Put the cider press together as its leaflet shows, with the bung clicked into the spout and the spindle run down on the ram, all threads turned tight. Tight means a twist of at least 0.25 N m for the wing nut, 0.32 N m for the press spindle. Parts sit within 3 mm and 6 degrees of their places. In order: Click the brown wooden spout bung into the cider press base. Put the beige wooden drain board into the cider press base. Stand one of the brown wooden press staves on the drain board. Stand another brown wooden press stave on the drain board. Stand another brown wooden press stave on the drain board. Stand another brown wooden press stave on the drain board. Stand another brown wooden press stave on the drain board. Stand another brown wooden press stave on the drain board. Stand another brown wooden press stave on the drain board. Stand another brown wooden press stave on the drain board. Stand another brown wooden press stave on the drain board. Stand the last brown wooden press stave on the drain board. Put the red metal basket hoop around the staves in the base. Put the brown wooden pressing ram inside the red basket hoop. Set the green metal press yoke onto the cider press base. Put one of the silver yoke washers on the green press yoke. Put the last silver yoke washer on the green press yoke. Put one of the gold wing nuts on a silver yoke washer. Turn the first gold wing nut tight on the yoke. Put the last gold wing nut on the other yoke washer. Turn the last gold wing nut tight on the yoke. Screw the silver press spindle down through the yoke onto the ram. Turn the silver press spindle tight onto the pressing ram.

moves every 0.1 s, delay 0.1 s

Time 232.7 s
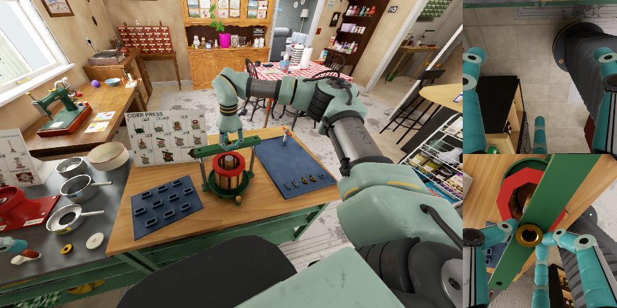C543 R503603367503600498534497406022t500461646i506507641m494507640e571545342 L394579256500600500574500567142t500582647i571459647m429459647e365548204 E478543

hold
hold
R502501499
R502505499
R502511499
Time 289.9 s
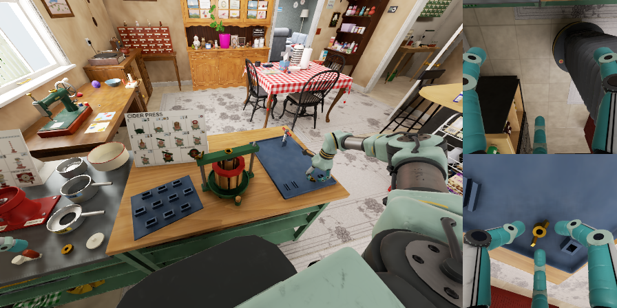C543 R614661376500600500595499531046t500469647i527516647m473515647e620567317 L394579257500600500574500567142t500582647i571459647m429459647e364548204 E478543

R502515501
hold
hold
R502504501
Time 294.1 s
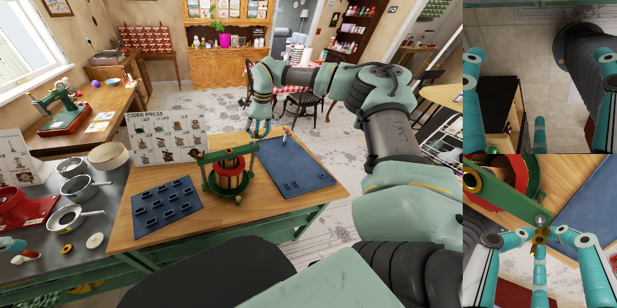C543 R531597381500600500593500538016t500484646i513508645m486508646e589536336 L394578256500600500574500567142t500582647i571459647m429459647e365548204 E478543

R501501500501499500500
hold
hold
R502503500500500501500
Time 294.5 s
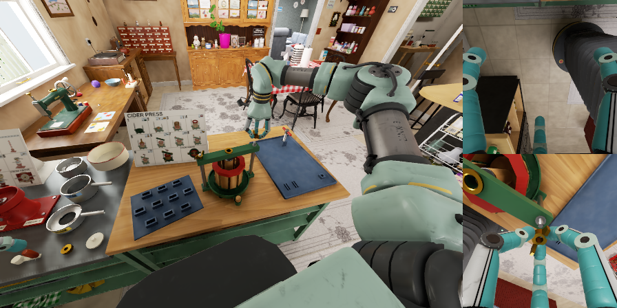C543 R530597381500600500592500539016t500484646i513508646m486508646e588536336 L394578256500600500574500567142t500582647i571459647m429459647e365548204 E478543

R503507500
R503513501499500502500
R502517502
R502517502499500502500i493494496
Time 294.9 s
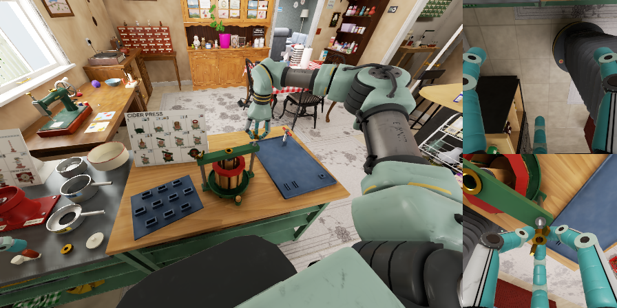C543 R531599381499600500592501539016t500484646i513508646m486508646e589537336 L394578256500600500574500567142t500582647i571459647m429459647e365548204 E478543

R502516501
R502514500
R501513499
R501511499
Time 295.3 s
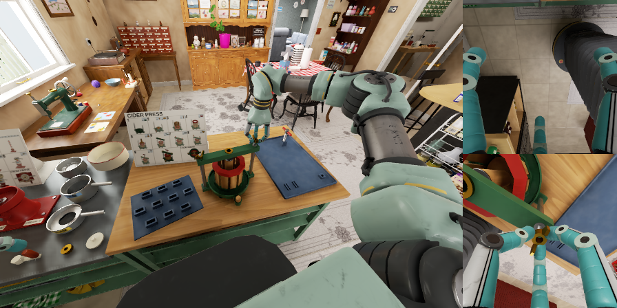C543 R531604382498600499592502539016t500484646i513508646m486508646e589540337 L394578256500600500574500567142t500582647i571459647m429459647e365548204 E478543

R501508500500504500500
R501505500500524499500
R501503500501548498500
R501501500501566498500
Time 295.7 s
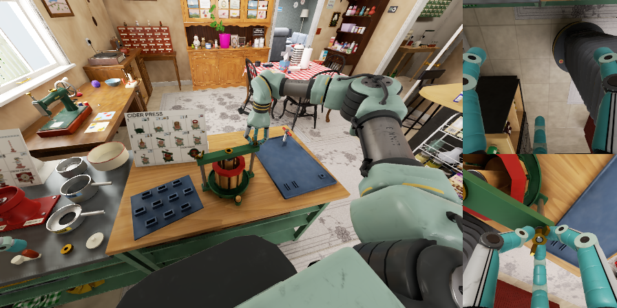C543 R531607381498600499593502536016t500484646i513508646m486508646e589542337 L394578256500600500574500567142t500582647i571459647m429459647e365548204 E478543

R501501500500574499500
R501501500500576500500t500511494m508489494
R501501500500577500500t500508496i497498499m504491496
R501501500500576500500t500509496i496498498m506490496
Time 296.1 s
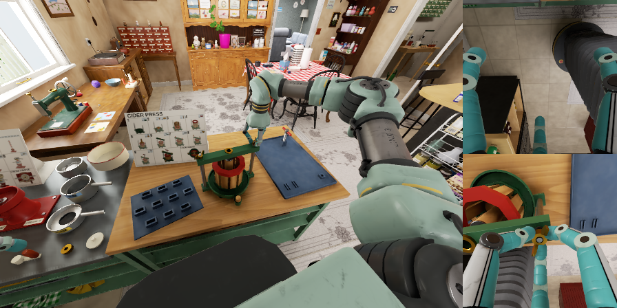C543 R530607382500600500590500457015t500484646i514507646m487509646e589543337 L394578257500600500574500567142t500582647i571459647m429459647e365548204 E478543

R501501500500572500500t500510495i494497497m507489495
R501501500500552500500t500511495i493495496m508488494
R501501500500529500500
hold
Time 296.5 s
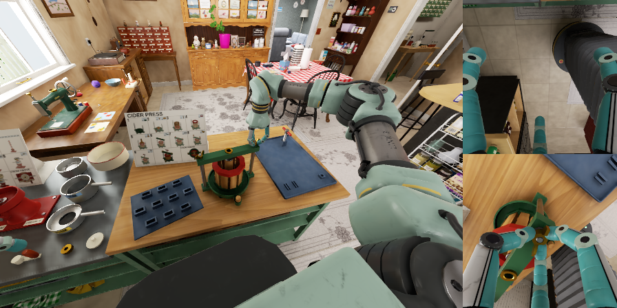C543 R530607382500600500531500405016t500484646i514508646m487509646e589546338 L394578257500600500574500567142t500582647i571459647m429459647e365548204 E478543

hold
hold
hold
R501497499t500505497i496498498m504494497
R502493499t500501500i499500500m500500501
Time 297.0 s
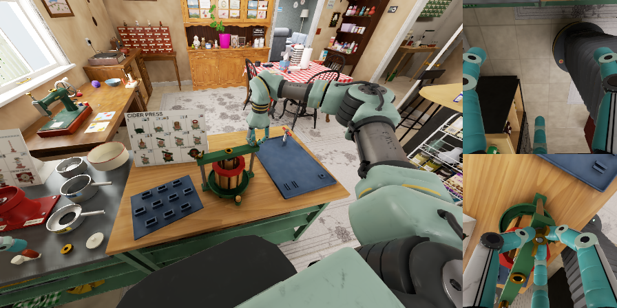C543 R530607382500600500522500402016t500485646i514508646m487509646e589546338 L394578257500600500574500567142t500582647i571459647m429459647e365548204 E478543

R502492499t500499500i501501500m499501500
Rt500498500i502501500m498501500
R502498494t500496500i504502500m497501499
R505501490t500492500i507504500m492503500
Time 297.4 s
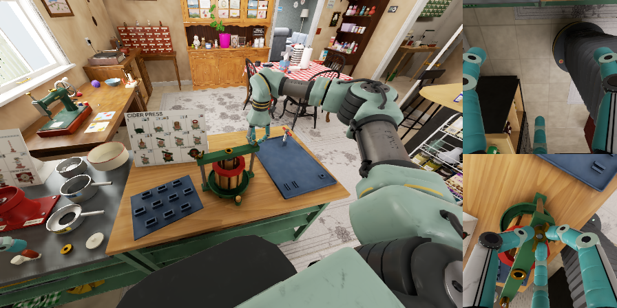C543 R531605381500600500522500402020t500482646i515509646m485511646e589545337 L394578256500600500574500567142t500582647i571459647m429459647e365548204 E478543

R514502486t500484500i514508500m486507500
R523501484t500478500i520511500m480510500
R527501479500499500500t500474500i523513500m477512500
R524501473t500480500i519511500m481510500
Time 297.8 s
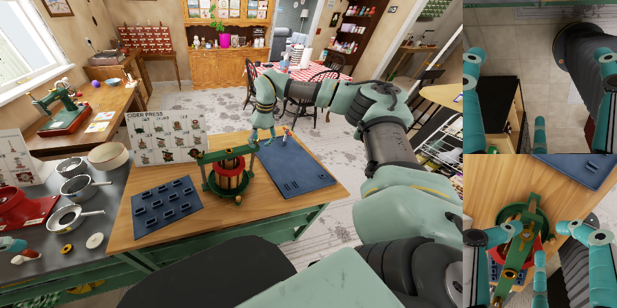C543 R535605377500600500522500402059t500462647i532518646m468519647e594545335 L394578256500600500574500567142t500582647i571459647m429459647e365548204 E478543

R515501468500498500500
R506501467i505503500m495503500
R495501470
R486501477499498500500t500503500
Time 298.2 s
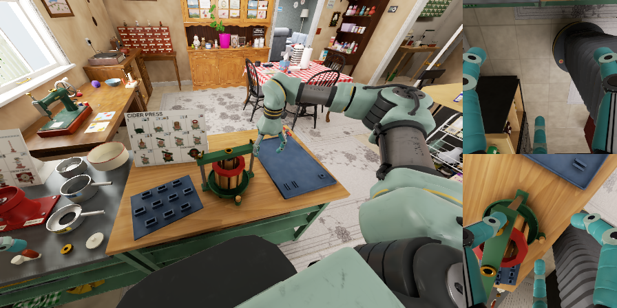C543 R539605368500600501524501403093t500443646i546527646m454526647e602545331 L394578256500600500574500567142t500582647i571459647m429459647e365548204 E478543

R480502487
R476501497t500504500
R477501507500498501500t500504500
R481501516500498501500
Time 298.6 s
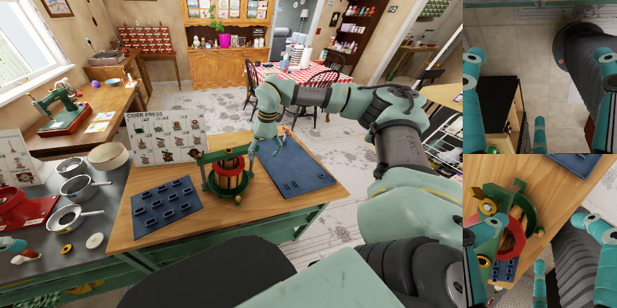C543 R532605363501600500525500403091t500447646i546527646m454527647e600545332 L394578257500600500574500567142t500582647i571459647m429459647e364548204 E478543

R490501523t500499500
R499501526500498500500
R510502524t500496500
R518502520501498500500t500494501
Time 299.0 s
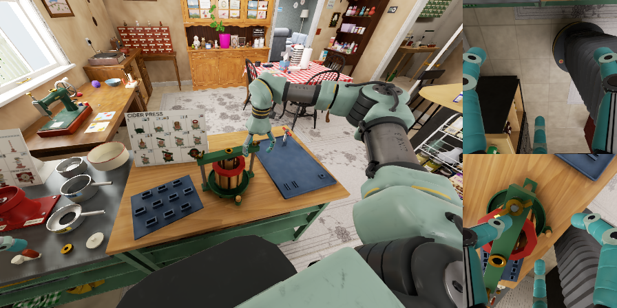C543 R529605370500600500527500404088t500451646i546527646m454527647e594545336 L394579257500600500574500567142t500582647i571459647m429459647e365548205 E478543

R525502512t500494501
R529501503500499500500t500494500
R527501493500499500500
R523501484500499500500
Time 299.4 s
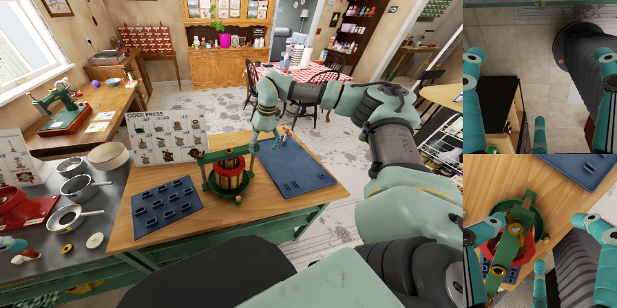C543 R536605373500600500529500404093t500444647i546527646m454527647e597545334 L394578257500600500574500567142t500582647i571459647m429459647e365548204 E478543

R514501478500499500500
R505501474500499500500t500503500
R494501476t500504500
R486501479500499500500t500506500
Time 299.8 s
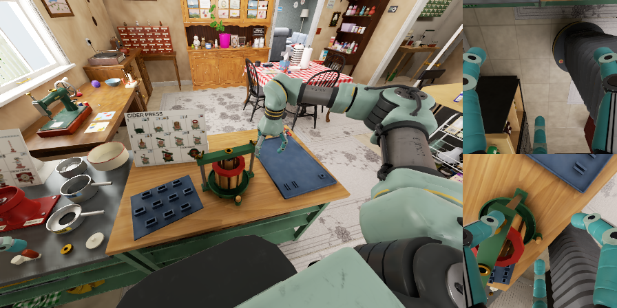C543 R540605367500600501530501405095t500441646i546527646m454527647e603546330 L394578256500600500574500567142t500582647i571459647m429459647e365548204 E478543

R480501488499498500500t500507500
R476501496t500507500
R477501507
R480501516500498501500
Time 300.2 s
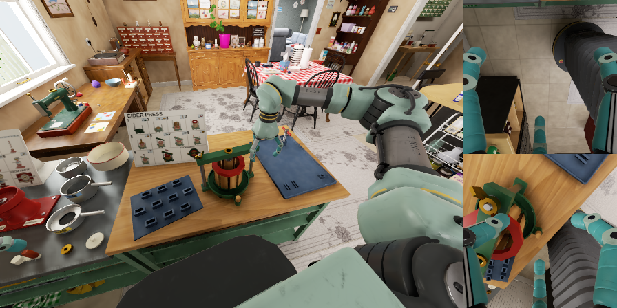C543 R533605363501600500531500405090t500449646i546527646m454527647e601546332 L394578257500600500574500567142t500582647i571459647m429459647e364548204 E478543

R489501523
R499501526500498501500t500497501
R510501524500498500500t500495501
R517502520501498500500t500494500
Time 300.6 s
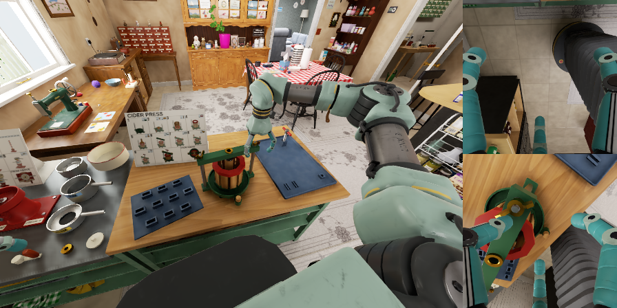C543 R530605369500600500533500405088t500452646i546527646m454527647e595545335 L394579257500600500574500567142t500582647i571459647m429459647e365548205 E478543

R516501513t500494500
Rt500494500
R506501502t500496500
hold
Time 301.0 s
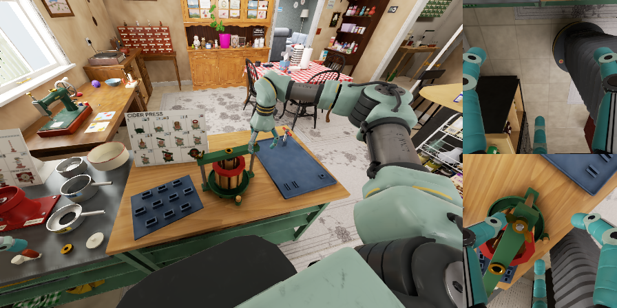C543 R534605374500600500535500406093t500445647i546527646m454527647e596545335 L394578257500600500574500567142t500582647i571459647m429459647e365548205 E478543

hold
hold
R511501498t500501500
R519501496500499500500
R524501490t500502500
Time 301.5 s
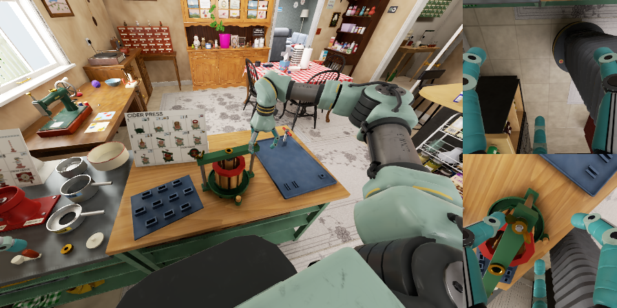C543 R534606374500600501535501406093t500443647i546527646m454527647e596545334 L394578257500600500574500567142t500582647i571459647m429459647e365548204 E478543

R522501484t500503500
R514501478499499500500
R505501475t500504500
R494501476499498500500
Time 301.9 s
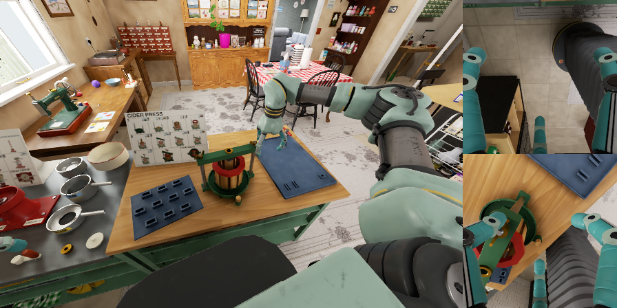C543 R541606370500600501536501407094t500443647i546527646m454527647e603546331 L394578256500600500574500567142t500582647i571459647m429459647e365548204 E478543

R486501480t500505499
R479501488500498500500t500505499
R476501497t500505500
R478501507500498501500
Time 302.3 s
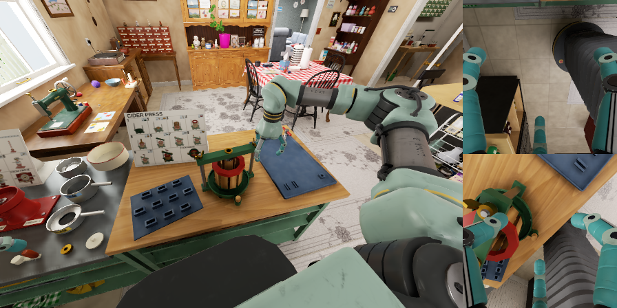C543 R537606364500600500537500407091t500447646i546527646m454527647e603546331 L394578256500600500574500567142t500582647i571459647m429459647e365548204 E478543

R482501516500498501500
R490501522t500498500
R499502526500498500500t500496500
R510502525500498500500t500494500
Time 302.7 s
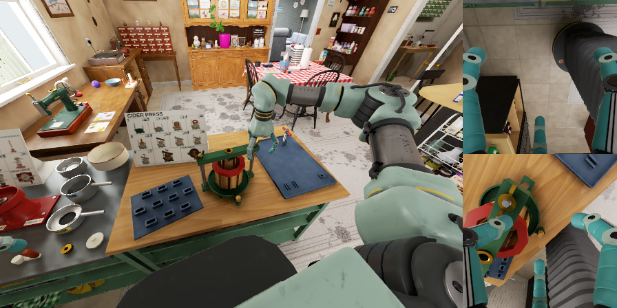C543 R531606367500600500539500408088t500452646i546527646m454527647e596546335 L394579257500600500574500567142t500582647i571459647m429459647e365548205 E478543

R519502521t500493500
R525501512t500493500
R528501503501499500500t500494500
R527501492
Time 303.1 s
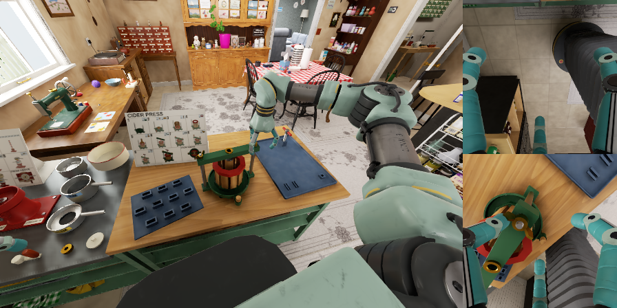C543 R535606374500600500541500409091t500446646i546527646m454527647e596545335 L394579257500600500574500567142t500582647i571459647m429459647e365548205 E478543

R523501484500499500500
R514501478500499500500t500501501
R505501475t500503501
R494501476500498500500t500505501
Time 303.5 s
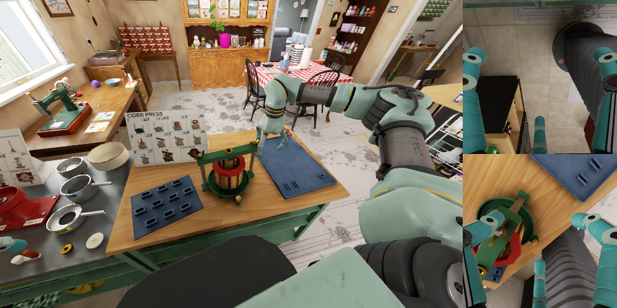C543 R542606371500600501542500409096t500440646i546527646m454527647e603546331 L394578256500600500574500567142t500582647i571459647m429459647e365548204 E478543

R486501480t500507500
R479502488499498500500t500508500
R476502496t500507500
R477501506499498500500t500504500e466491517
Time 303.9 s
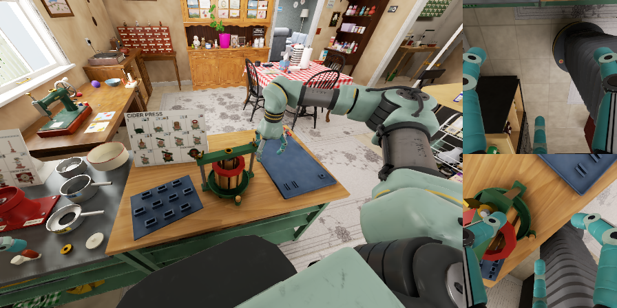C543 R538606364500600501543501410092t500445647i546527646m454527647e603546330 L394578256500600500574500567142t500582647i571459647m429459647e365548204 E478543

R481501515500498501500
R490501523500498501500t500498500
R499501526500498501500t500496500
R510501525500498500500t500495500
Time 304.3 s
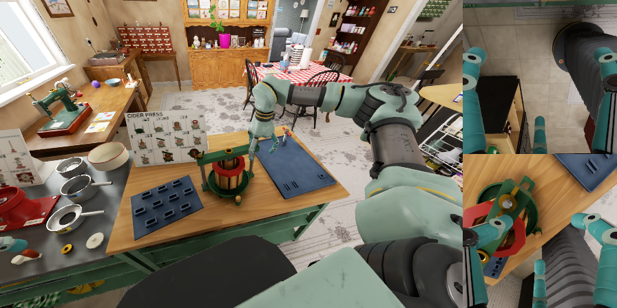C543 R532606368500600500544500410088t500452647i546527646m454527647e597545334 L394579257500600500574500567142t500582647i571459647m429459647e365548204 E478543

R516501522t500494500
R512502519501499500500t500493500
R503502517
R490504513t500496500
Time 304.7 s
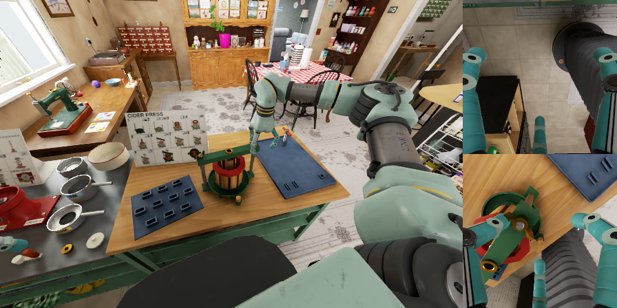C543 R534606374500600500546500411090t500448647i546527646m454527647e596545335 L394579257500600500574500567142t500582647i571459647m429459647e365548205 E478543

R482505509t500501500
R484505504
R491503501
hold
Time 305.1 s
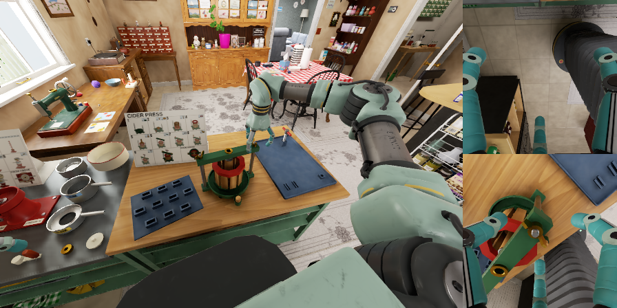C543 R530608379500600500547500412092t500445647i546527646m454527647e590545337 L394579256500600500574500567142t500582647i571459647m429459647e365548204 E478543

hold
hold
hold
R501502500500504500500t500508500i493496500m507496500
